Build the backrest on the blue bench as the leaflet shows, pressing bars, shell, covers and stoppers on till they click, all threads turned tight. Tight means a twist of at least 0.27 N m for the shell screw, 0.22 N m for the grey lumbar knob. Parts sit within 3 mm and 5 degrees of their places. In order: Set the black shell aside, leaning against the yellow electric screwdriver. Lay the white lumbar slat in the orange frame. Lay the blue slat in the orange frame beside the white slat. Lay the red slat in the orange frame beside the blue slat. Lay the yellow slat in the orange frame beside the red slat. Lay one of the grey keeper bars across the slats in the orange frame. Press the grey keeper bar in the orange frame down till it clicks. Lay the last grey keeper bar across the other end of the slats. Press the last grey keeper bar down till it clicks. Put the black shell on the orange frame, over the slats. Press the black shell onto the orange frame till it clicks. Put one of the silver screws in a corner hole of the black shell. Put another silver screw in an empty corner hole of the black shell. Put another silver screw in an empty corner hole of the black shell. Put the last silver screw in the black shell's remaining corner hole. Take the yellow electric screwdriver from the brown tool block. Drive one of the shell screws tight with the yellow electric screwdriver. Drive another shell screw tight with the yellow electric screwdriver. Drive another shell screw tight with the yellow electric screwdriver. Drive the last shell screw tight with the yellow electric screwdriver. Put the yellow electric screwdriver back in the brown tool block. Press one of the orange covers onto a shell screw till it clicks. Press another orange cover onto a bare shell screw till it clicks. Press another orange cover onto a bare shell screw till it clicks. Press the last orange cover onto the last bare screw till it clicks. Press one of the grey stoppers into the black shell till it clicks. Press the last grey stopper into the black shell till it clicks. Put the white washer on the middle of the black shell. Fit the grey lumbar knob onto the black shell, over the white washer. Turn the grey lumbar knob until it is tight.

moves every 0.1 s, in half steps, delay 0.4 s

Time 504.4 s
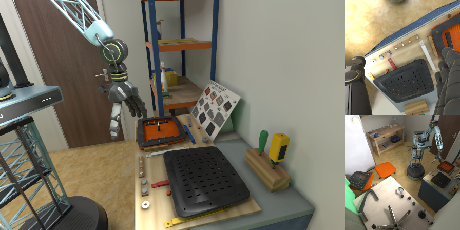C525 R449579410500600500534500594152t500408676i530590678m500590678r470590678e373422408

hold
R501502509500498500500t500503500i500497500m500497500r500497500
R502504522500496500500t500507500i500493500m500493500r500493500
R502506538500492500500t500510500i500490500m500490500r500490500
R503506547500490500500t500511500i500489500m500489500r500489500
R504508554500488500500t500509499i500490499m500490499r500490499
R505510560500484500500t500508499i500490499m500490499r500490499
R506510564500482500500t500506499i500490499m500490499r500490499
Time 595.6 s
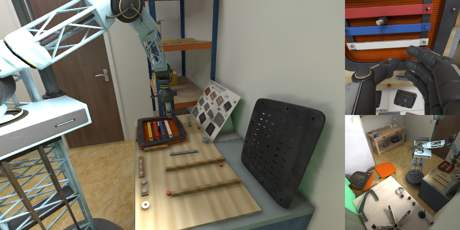C525 R490618509506600503499497600012t500481676i530517679m500516678r470516678e458470425

R554508528495578512500
R556508527494578510500e508566530
R559508528493578511500
R559508528492572510500
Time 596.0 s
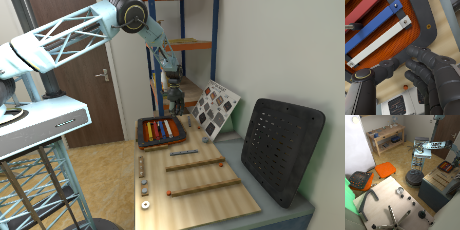C525 R500619513497600502552500585012t500481676i530517679m500516678r470516678e460479430

R556508527492564510500
R552512525491556508500
R546522522491546505500
R536530518495534503500
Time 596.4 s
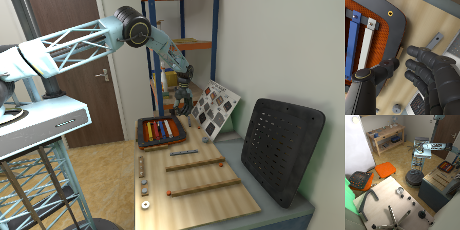C525 R512620519490599501589509544012t500481676i530517679m500516678r470516678e462493436

R520524509498518501500
hold
hold
hold
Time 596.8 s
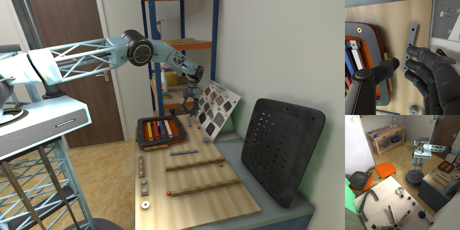C525 R523623524483599500599517504012t500481676i530517679m500516678r470516678e461513444

R500500500
R487496498
R465490493
R446482488
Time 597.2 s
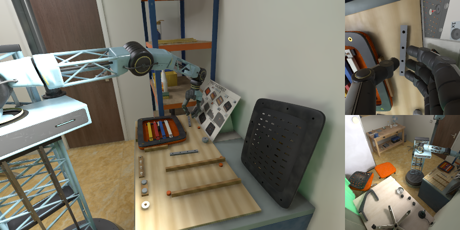C525 R525626525483598501598517496012t500481676i530517679m500516678r470516678e460521447

R435480485
R435482485
R457488491
R483494494
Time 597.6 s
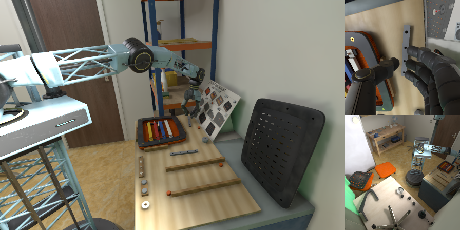C525 R522626525483599501598517496012t500481676i530517679m500516678r470516678e460515445

hold
hold
hold
Rt500496501i500505501m500504501r500506502
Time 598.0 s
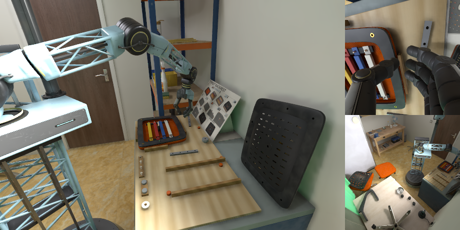C525 R510622522484599501599516496012t500481676i530517679m500516678r470516678e459498442

Rt500482506i500529506m500521506r500524505
Rt500456507i500560503m500546506r500573500
Rt500444504i500585489m500552504r500595482
Rt500443496i500572481m500548496r500573481
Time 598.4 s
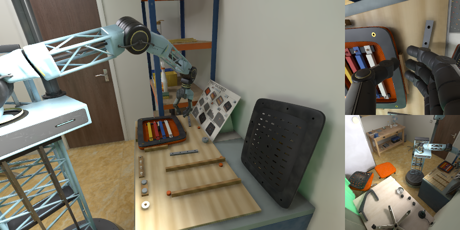C525 R510622522483599501598517496012t500481676i530517679m500516678r470516678e460498442

Rt500459492i500552475m500534493r500538482
Rt500478494i500526483m500522494r500516489
Rt500488496i500514489r500513490
Rt500493497i500507494
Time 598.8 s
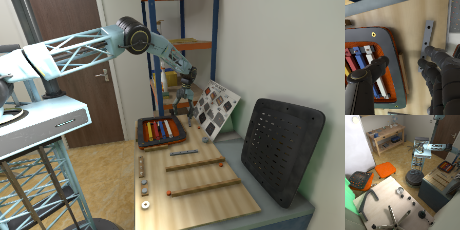C525 R510622522483599501598517496083t500449684i530570684m500554685r470578682e460498442

R499498494498502501500t500501498i500502498m500496499
R498500485497504499500t500506499m500492500
R499500475497506499500t500510500m500489500
R499498470499510498500t500510500m500490500
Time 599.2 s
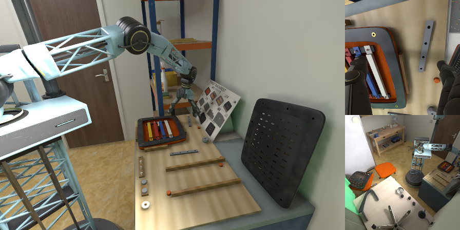C525 R510622522483599501598517496152t500411678i530621660m500588679r470617663e460498442

R500498465499512498500t500510500m500489500
R498498462496512498500t500508499m500489499
R497500460495514499500t500507499m500489499
R499498459495516499500t500506499m500490499
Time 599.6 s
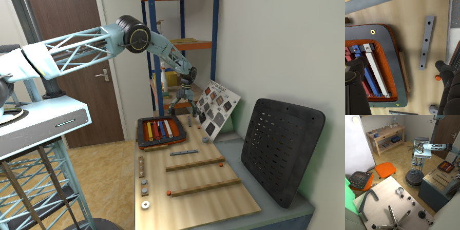C525 R510623520483599500598517494148t500412676i530622659m500584678r470625657e460496441

R499500456496518498500t500507500m500490500
R501498455495518496500t500508500m500489501
R498500454495520496500t500509500m500488501
R498500457493520497500t500509500m500488500
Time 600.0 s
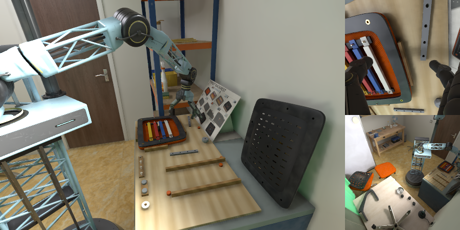C525 R510622512485599499598515484121t500424676i530622659m500568678r470625657e460490437

R498500457495520499500t500509500m500488497
R498500457496520498500t500509500m500489491
R498498457495520496500t500509500m500489487
R498500457495520496500t500509500m500490485e496476489
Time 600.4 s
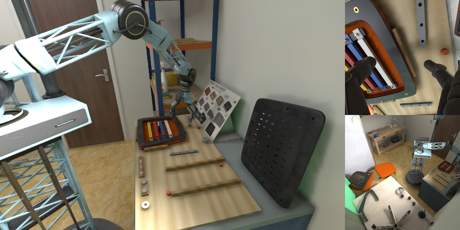C525 R510623503487599498595512471101t500432676i530622659m500556678r470625657e459484434

R497498460493522497500t500509500m500490490e496478489
R499500456493522497500t500510496m500490494
R499500456495522496500t500511491m500490498
R499500459495522496500t500512486m500494499
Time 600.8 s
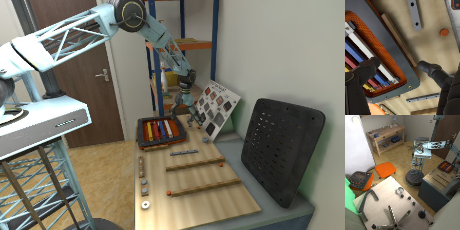C525 R509623494488599497590509457076t500442676i530622659m500540670r470625657e458478432

R499500459494522494500t500511485m500495500
R499500459495522496500t500510489m500497500
R497498460497522495500t500508494
R498498457495522496500t500507498
